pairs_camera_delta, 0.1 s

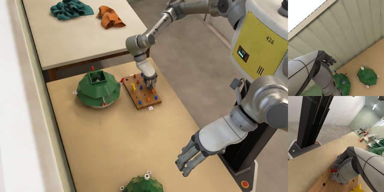R 25 -61 1422, -6 66 75, 63 61 -49, 8, tips 16 37 134, 26 60 136, 7 63 135, -11 44 71. L 149 154 701, -5 66 75, 91 -28 31, 104, tips 9 10 133, 25 -112 135, 6 -113 135, -11 -113 131. Base. Camera 1059, 6 -66 -75

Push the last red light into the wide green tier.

R: position x=+0 y=+0 z=+1 rotation rx=+0.0 ry=+0.0 rz=+0.1 grip=-3 thumb thumb_x=+0 thumb_y=-1 thumb_z=+0 index index_x=-1 index_y=-1 index_z=-1 middle middle_x=+0 middle_y=-5 middle_z=+0 ring ring_x=+0 ring_y=+0 ring_z=+0 | L: position x=+0 y=+0 z=+0 | base forward=+0 left=+0 turn_left=+0.0
